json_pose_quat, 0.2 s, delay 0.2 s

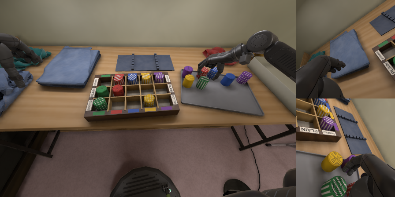R 533 -417 95, 0 0 -100, 77 64 0, 58, tips 15 10 124, 24 83 125, 7 83 125, -10 40 66, -21 39 59. L 497 284 237, 0 0 -100, -100 0 0, 96, tips 15 12 123, 21 -106 124, 4 -106 125, -13 -107 122, -28 -104 102. Base. Head -11 43. Camera 154 -17 467, 59 -14 -79, -19 -98 3
{"right": {"position": [0.533, -0.417, 0.095], "rotation": [0.002, 0.424, 0.906, -0.002], "gripper": 0.058, "thumb": [0.015, 0.010, 0.124], "index": [0.024, 0.083, 0.125], "middle": [0.007, 0.083, 0.125], "ring": [-0.010, 0.040, 0.066], "little": [-0.021, 0.039, 0.059]}, "left": {"position": [0.497, 0.284, 0.237], "rotation": [0.001, 0.707, -0.707, -0.001], "gripper": 0.096, "thumb": [0.015, 0.012, 0.123], "index": [0.021, -0.106, 0.124], "middle": [0.004, -0.106, 0.125], "ring": [-0.013, -0.107, 0.122], "little": [-0.028, -0.104, 0.102]}, "base": [0.000, 0.000, 0.000], "head": [-0.197, 0.753]}

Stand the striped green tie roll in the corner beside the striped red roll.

{"right": {"position": [0.534, -0.416, 0.065], "thumb": [0.015, 0.011, 0.124]}, "left": {"rotation": [0.001, 0.707, -0.707, 0.000]}}
